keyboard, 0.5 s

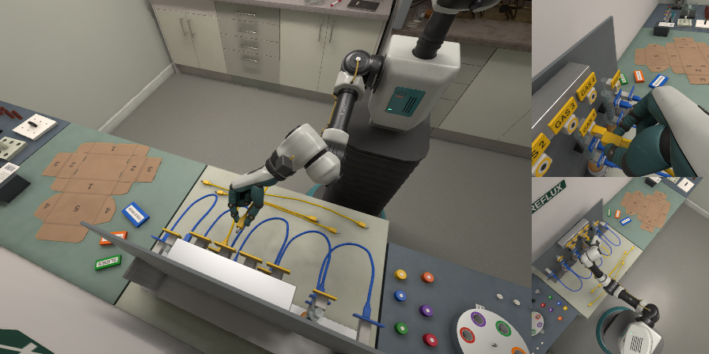R -75 514 240, -19 77 -60, -96 0 30, 3, tips 18 34 124, 16 59 125, 7 45 62, -10 42 56, -22 42 51. Base. Camera 1679, -3 82 57, 100 4 0

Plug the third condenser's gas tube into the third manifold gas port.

> a10 s22 e1 x3
